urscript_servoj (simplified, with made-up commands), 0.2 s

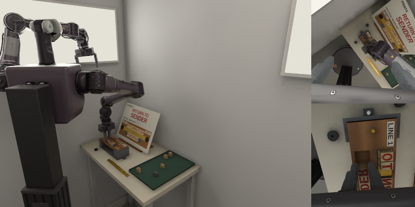R joints 71 36 -103 95 -67 -17 -78, 427 -142 90, 1 1 -100, 70 -71 0, 19. L joints 165 0 -131 88 -38 68 -164, 451 -43 612, 13 -9 -99, 9 -99 10, 110. Torso joints 870. Base. Camera -885 -577 738, 96 6 -28, 6 -100 -1
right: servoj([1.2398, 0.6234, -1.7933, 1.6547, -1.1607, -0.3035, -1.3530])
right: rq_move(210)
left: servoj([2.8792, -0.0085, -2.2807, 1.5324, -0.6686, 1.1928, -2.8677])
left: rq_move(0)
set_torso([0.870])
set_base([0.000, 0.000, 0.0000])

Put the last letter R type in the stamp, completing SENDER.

right: servoj([1.2399, 0.6244, -1.7925, 1.6552, -1.1616, -0.3011, -1.3533])
right: rq_move(187)
set_base([0.000, 0.000, -0.0001])
